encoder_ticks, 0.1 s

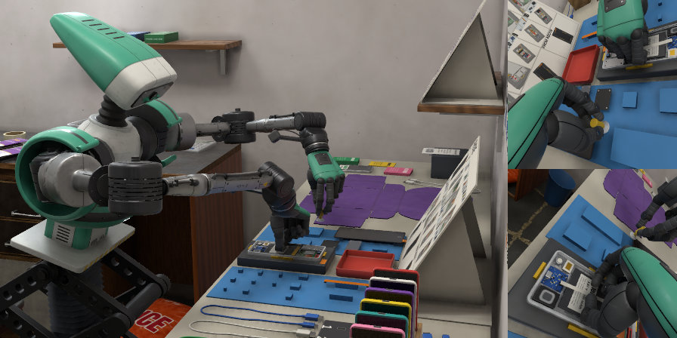R joints 116 36 -103 99 117 -49 -35, 512 7 21, 0 0 -100, 4 100 0, 3, tips 17 34 106, 18 60 108, 6 43 74, -10 40 66, -22 39 59. L joints 95 60 -69 105 95 -65 -12, 562 164 74, 0 0 -100, -57 82 0, 4, tips 15 -36 125, 24 -55 126, 5 -56 125, -10 -43 56, -22 -42 51. Torso joints 129. Base. Camera 907 -1483 614, -29 92 -25, 96 29 -2
3366,2458,874,3174,3376,1490,1650,3,17,34,106,18,60,108,6,43,74,-10,40,66,-22,39,59,3125,2725,1262,3237,3124,1303,1906,4,15,-36,125,24,-55,126,5,-56,125,-10,-43,56,-22,-42,51,129,0,0,2048

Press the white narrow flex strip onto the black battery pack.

3365,2453,875,3171,3375,1490,1652,3,17,33,106,18,60,108,6,43,74,-10,40,65,-22,39,59,3125,2725,1262,3237,3125,1303,1905,0,16,-47,121,22,-48,123,5,-51,123,-10,-43,57,-21,-42,51,129,0,0,2048
